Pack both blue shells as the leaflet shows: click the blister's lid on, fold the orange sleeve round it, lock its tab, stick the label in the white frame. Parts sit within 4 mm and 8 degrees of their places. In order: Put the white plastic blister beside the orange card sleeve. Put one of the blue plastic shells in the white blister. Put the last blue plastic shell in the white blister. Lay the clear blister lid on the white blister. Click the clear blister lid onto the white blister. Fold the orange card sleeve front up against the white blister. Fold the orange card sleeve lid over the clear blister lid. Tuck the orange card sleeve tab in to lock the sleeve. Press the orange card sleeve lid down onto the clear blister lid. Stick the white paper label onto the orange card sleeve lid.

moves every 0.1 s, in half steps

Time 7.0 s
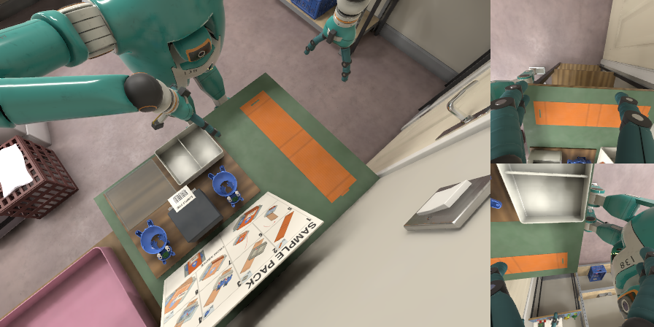C572 R459650335516593532430488571126t500402629i512597632m488597632e383568297 L562648378500600500564500423126t500575645i512426647m488426647e573596451

R440544419451508528500
R446540422453508524500e505508495
R466526449470506516500e506512493
R488510479486502507500
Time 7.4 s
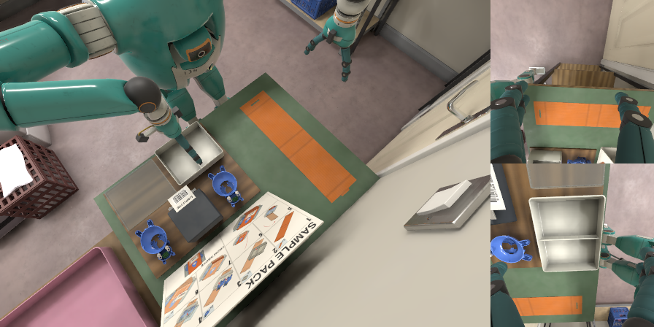C572 R447659319501600502435500576126t500402629i512597632m488597632e382569296 L562648378500600500564500423126t500575645i512426647m488426647e573596451

hold
hold
hold
hold
hold
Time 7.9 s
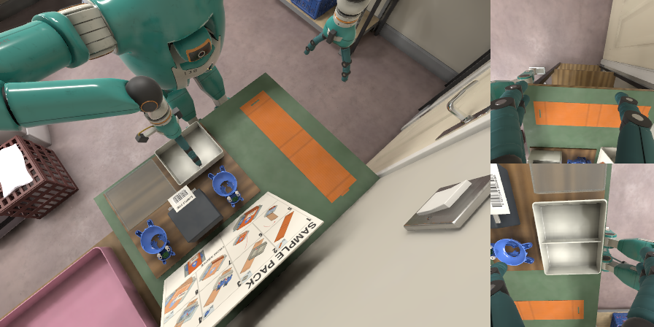C572 R447659318500600499435500576126t500402629i512597632m488597632e383569296 L562648378500600500564500423126t500575645i512426647m488426647e573596451

Re494520492
Re489534487
Re489536487
Re490536488
